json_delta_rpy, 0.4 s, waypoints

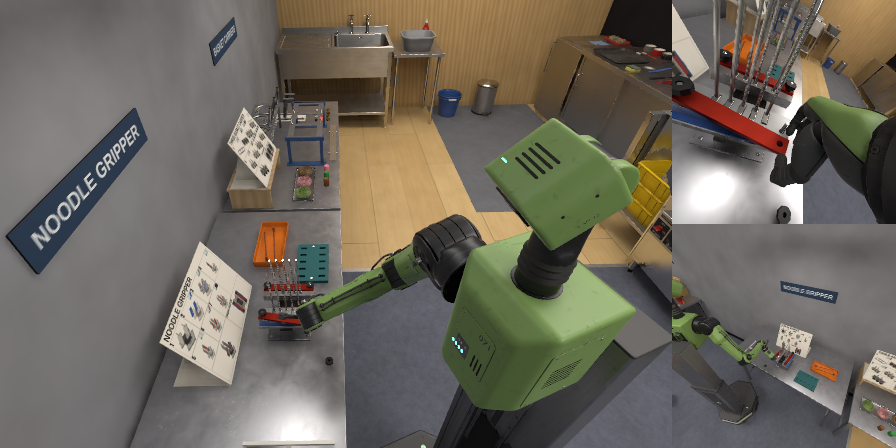R 277 -497 912, 11 -7 -99, -52 -85 0, 20, tips 17 22 107, 17 72 108, 7 43 74, -10 41 66. Base. Camera 437 226 1973, -26 -71 -65, -93 36 -2

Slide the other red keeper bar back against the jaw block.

{"arm": {"position": {"x": -0.6, "y": 0.1, "z": -9.9}, "rotation": {"roll": 1.0, "pitch": 2.0, "yaw": 0.0}, "thumb": {"thumb_x": -0.1, "thumb_y": -0.2, "thumb_z": 0.0}, "index": {"index_x": 0.2, "index_y": 0.4, "index_z": -0.1}, "middle": {"middle_x": 0.0, "middle_y": 0.0, "middle_z": 0.1}, "ring": {"ring_x": 0.0, "ring_y": 0.0, "ring_z": 0.1}}}
